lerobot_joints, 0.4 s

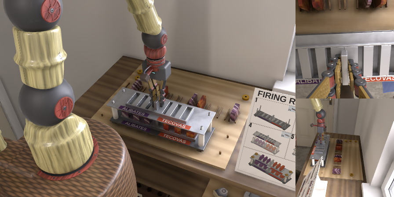R joints 10 11 43 104 1 22 -8, 472 -74 149, 0 0 -100, -4 -100 0, 12. Torso joints 324. Base. Camera -388 -516 956, 67 38 -63, 44 -90 -8
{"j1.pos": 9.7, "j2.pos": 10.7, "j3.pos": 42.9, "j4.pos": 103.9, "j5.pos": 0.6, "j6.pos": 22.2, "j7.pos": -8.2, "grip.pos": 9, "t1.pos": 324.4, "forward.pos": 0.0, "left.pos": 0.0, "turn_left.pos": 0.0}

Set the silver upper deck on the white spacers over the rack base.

{"j1.pos": 9.7, "j2.pos": 11.1, "j3.pos": 43.0, "j4.pos": 103.6, "j5.pos": 0.5, "j6.pos": 22.2, "j7.pos": -8.1, "grip.pos": 0, "t1.pos": 324.7, "forward.pos": 0.2, "left.pos": -0.1, "turn_left.pos": 0.0}
